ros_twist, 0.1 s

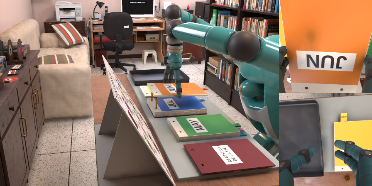R 392 -311 139, 0 0 -100, 10 99 0, 36, tips 0 -27 145, 12 26 147, -12 26 147. L 497 -27 104, 0 -1 -100, 10 99 -1, 126, tips 0 82 142, 12 -79 144, -12 -79 144. Base. Camera 932 1011 488, -26 -90 -34, -96 27 0

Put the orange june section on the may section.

right_twist: {linear: {x: 0.000, y: 0.000, z: 0.000}, angular: {x: 0.00, y: 0.00, z: 0.00}}
right_gripper: {position: 0.035}
right_thumb: {thumb_x: 0.000, thumb_y: 0.000, thumb_z: 0.000}
right_index: {index_x: 0.000, index_y: 0.000, index_z: 0.000}
right_middle: {middle_x: 0.000, middle_y: 0.000, middle_z: 0.000}
left_twist: {linear: {x: -0.008, y: 0.089, z: 0.007}, angular: {x: 0.00, y: 0.00, z: 0.00}}
left_gripper: {position: 0.126}
left_thumb: {thumb_x: 0.000, thumb_y: 0.000, thumb_z: 0.000}
left_index: {index_x: 0.000, index_y: 0.000, index_z: 0.000}
left_middle: {middle_x: 0.000, middle_y: 0.000, middle_z: 0.000}
cmd_vel: {linear: {x: 0.000, y: 0.000}, angular: {z: 0.00}}
